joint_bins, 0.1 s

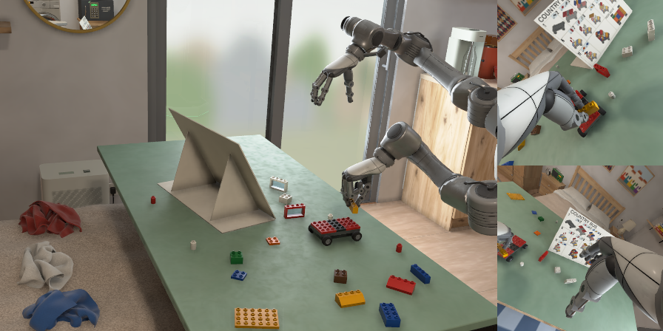R joints 66 108 -49 105 -81 68 -159, 495 -442 334, 0 0 -100, 100 0 0, 104, tips 9 -10 133, 25 112 135, 7 113 135, -11 113 131. L joints 72 11 -71 102 35 -92 82, 555 -184 96, 2 0 -100, -96 28 -2, 2, tips 16 -37 134, 17 -62 135, 7 -49 68, -11 -47 60. Torso joints 642. Base. Camera 1433 1097 749, -37 -86 -34, -93 37 6

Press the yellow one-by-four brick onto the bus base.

128 128 128 128 128 128 128 255 128 128 128 128 128 128 128 128 128 128 128 128 132 128 124 123 131 126 141 0 127 128 129 128 128 128 128 128 128 128 128 128 128 128 128 128
